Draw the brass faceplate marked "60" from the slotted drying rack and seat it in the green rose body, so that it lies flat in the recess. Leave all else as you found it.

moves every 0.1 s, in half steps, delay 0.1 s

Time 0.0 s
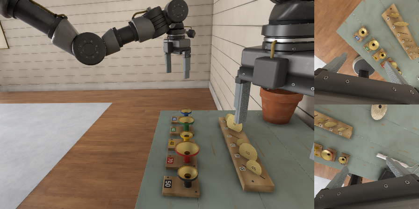C522 R541542313500600500546500411110e524461258 L515544429500600500547500412110e444514412

hold
B500500505
B500500518
R500500502 L498500502 B500500536
B500500553
R498498510 L496502510 B500500564
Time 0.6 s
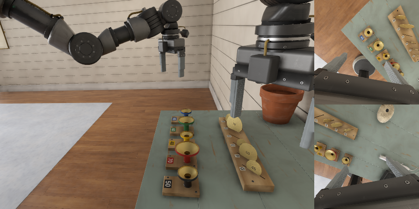C522 R542543326500600500554500416110e530461270 L506544439500600500554500416110e436514416

B500500569
L497500503 B500500568
B500500562
B500500551
B500500535
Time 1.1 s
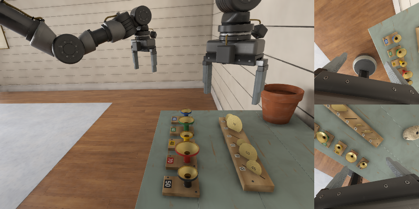C522 R539542362500600500571500430110e539461304 L478544465500600500572500430110e416514426

R502500496 L502498496 B500500517
hold
R502500492 L504498496
R501500494
L501500498
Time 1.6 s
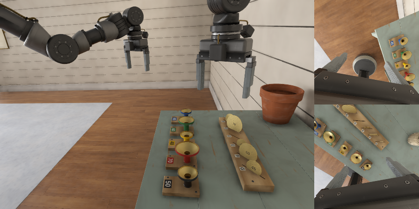C522 R538542366500600500573500432110e540461308 L475544467500600500574500432110e413514426

R498500504
hold
hold
hold
hold
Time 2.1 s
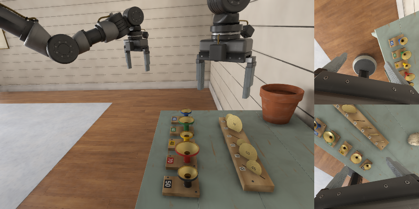C522 R538542366500600500574500432110e540461308 L475544467500600500574500432110e413514426

R512526499506506492462e501504489
R525554499512512481500
R538588495519520471500
R548604493523524467500
R554612491529526465500
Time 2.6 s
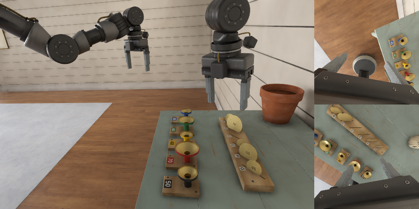C522 R544556366515598509566497425072e540468303 L475544467500600500574500432110e413514426

R555610494530526466500
R546596496527522469500
R538578501524518474500e485552472
R525554503518512482500
R516536504512508488500
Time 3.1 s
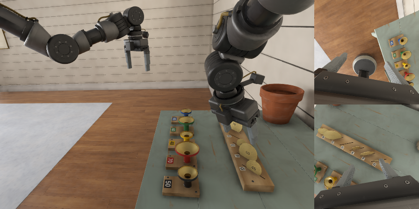C522 R554577365539590522552499414072e537482296 L475544467500600500574500432110e413514426

R510518503
hold
R502500501
hold
hold
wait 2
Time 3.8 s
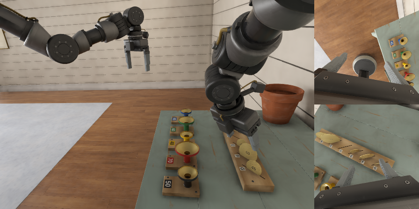C522 R555579366541588524551500414072e536484295 L475544467500600500574500432110e413514426

R504510502
R509522504
R513536509497500501500
R515542510496500503500
R514544512
R515542510499500502500
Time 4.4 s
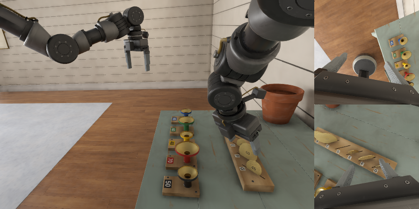C522 R558586367540589523551499414072e534488299 L475544467500600500574500432110e413514426

R512538508
R511530505
R507520504
R505514503
hold
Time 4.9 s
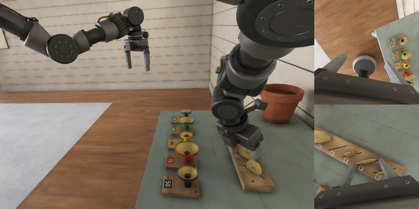C522 R561594369540589523551500414072e533492303 L475544467500600500574500432110e413514426

hold
hold
R500500500500500500483
hold
R500500500
hold
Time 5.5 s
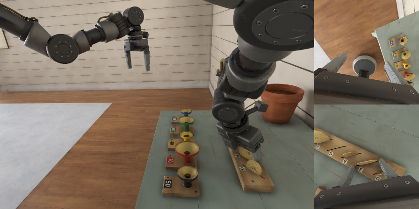C522 R561594369540589523551500414068e533492303 L475544467500600500574500432110e413514426

hold
hold
R500498500500500500495
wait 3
R500490500
R499478502e508482497
R497460505
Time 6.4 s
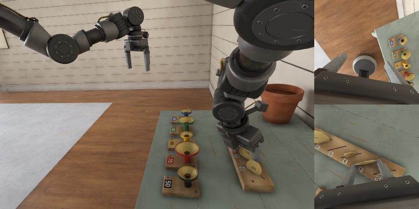C522 R561593369540589523551500414059e533491303 L475544467500600500574500432110e413514426

R493448510498496499500
R483446521492482494500
R469454531484468488500
R463466538476452481500
R461476539470444479500e503478553
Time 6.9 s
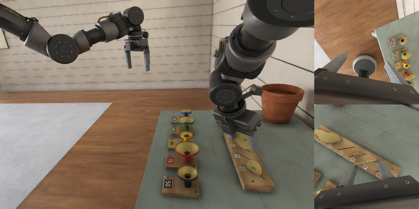C522 R557583373541588523562492422059e535485305 L475544466500600500574500432110e413514426

R464484536467440477500e500480558
R463484538468440475500e498482564
R462488537465440476500e493486568
R462488537465440476500
R463490539464442478500
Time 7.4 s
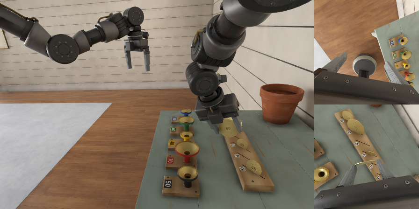C522 R550579381547586522584464460059e535482316 L475545467500600500574500432110e413514426

R463492539464442478500
R462494541462442477500
R462494541462442477500e472488584
R462494541461444476500
R462496541460444478500
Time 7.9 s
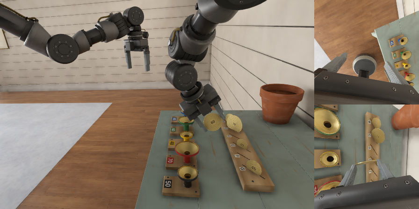C522 R540577391553582520580444520059e529479338 L475544467500600500574500432110e413514426

R461496543460444478500
R461498543457444479500
R461498543457446479500
R461500543457446479500
R461500543457448479500e446510565
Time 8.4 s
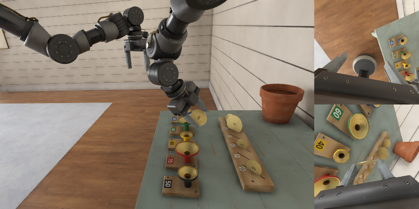C522 R531577401559579518549448570059e518478356 L475544467500600500574500432110e413514426

R460502545457446479500
R458504544454448480500
R461506543454448480500
R463506539458454481500
R464508536461458483500e443520539
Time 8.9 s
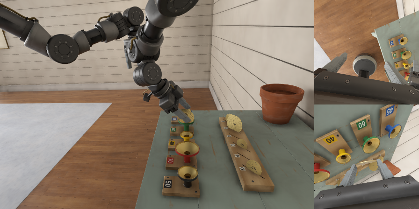C522 R522578412564575516506474596059e504480370 L475544467500600500574500432110e413514426

R470508530467464486500e453522528
R476508526472470488500
R481508520482480491500
R486508515489488495500e478514509
R491506509495494497500e491514500
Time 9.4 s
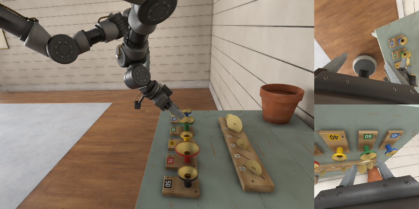C522 R516580418567572516480497598059e494484376 L475544467500600500574500432110e413514426

R496502503496496498500e501512494
hold
R501500498
hold
hold
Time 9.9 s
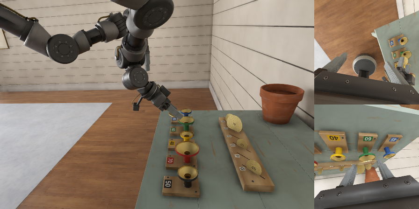C522 R515580419568572516478500597059e494486375 L475544467500600500574500432110e413514426

hold
hold
R510504503
R521508506
R533512510e510510489
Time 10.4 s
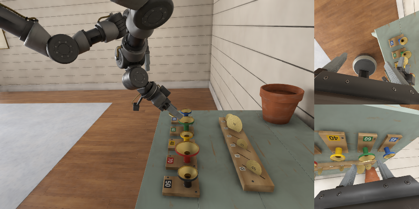C522 R516581419568572516478500597059e494486375 L475544467500600500574500432110e413514426

R538516510499500502500e516516481
R536518509
R532520507
R520516505
R512514504e505514489
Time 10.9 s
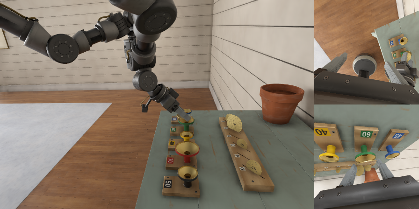C522 R524585421567572515478500598059e496489372 L475544467500600500574500432110e413514426

Re505514489
R503504499
R504500500
R503500499502500501513
R500500500
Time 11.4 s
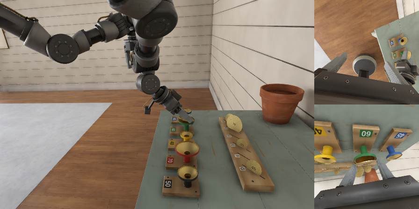C522 R525586422567572515478500597059e497491370 L475544467500600500574500432110e413514426

hold
hold
hold
hold
R496476498500500500523
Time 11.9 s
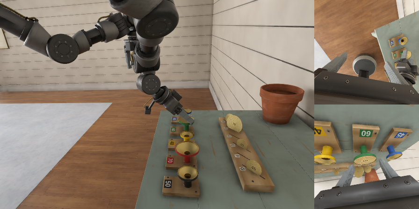C522 R525586422567572516478499597072e497491370 L475544467500600500574500432110e413514426

R494452499
R486428497
R478428496
R478438496
R482456496
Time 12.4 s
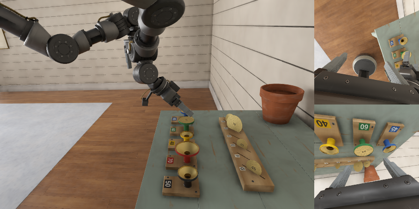C522 R522574421567573516477499597095e502483370 L475544467500600500574500432110e413514426

R488478496
hold
hold
hold
R500500500
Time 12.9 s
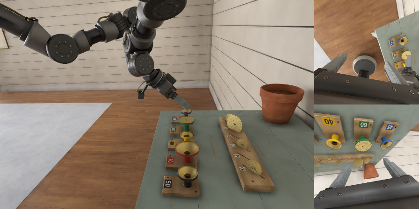C522 R520570421567572516478499597095e502482371 L475544467500600500574500432110e413514426

hold
hold
hold
hold
hold
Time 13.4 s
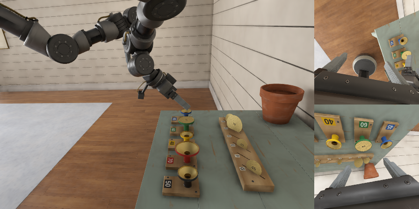C522 R520570421567572516478499597095e502482371 L475544467500600500574500432110e413514426

hold
hold
hold
hold
hold
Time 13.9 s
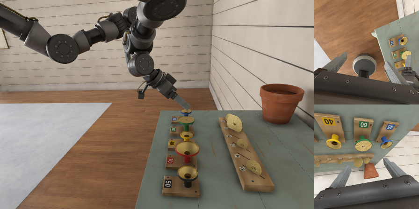C522 R520570421567572516478499597095e502482371 L475544467500600500574500432110e413514426

done
